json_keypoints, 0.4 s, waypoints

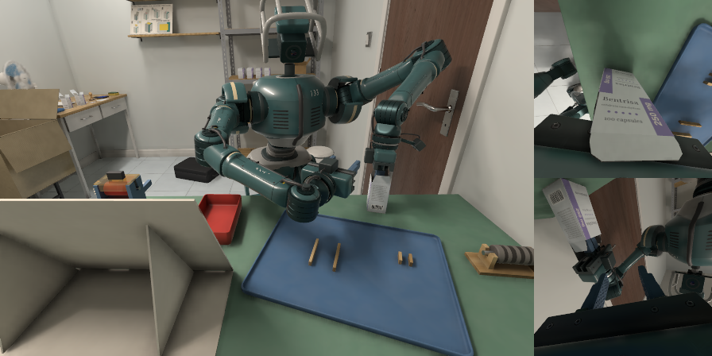R 466 0 156, -64 76 5, -77 -64 0, 52. L 462 110 59, 10 -9 -99, 85 -51 13, 2. Base. Camera 1024 -330 424, -87 21 -44, 24 97 -3
{"right": {"points": [543.0, -91.7, 149.9, 493.6, 23.3, 156.0, 438.2, -23.2, 155.8]}, "left": {"points": [451.0, 121.5, 177.9, 471.8, 104.9, 60.4, 453.2, 116.0, 57.6]}, "base": [0.0, 0.0, 0.000]}

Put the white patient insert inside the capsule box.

{"right": {"points": [543.4, -91.9, 152.3, 493.5, 22.9, 156.9, 438.3, -23.9, 156.6]}, "left": {"points": [451.1, 121.4, 171.9, 472.8, 104.3, 54.5, 452.2, 116.6, 51.4]}}
